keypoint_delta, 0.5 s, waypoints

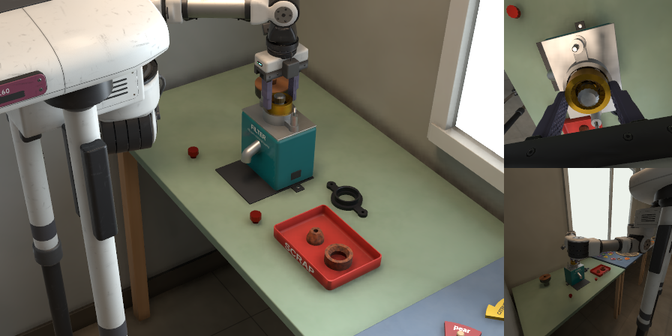R 77 1011 1577, 0 100 0, 83 0 55, 57. Base. Camera 1212, 1 61 79, 100 -2 0

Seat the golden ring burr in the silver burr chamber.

R500512500508501506492501496 B500500500
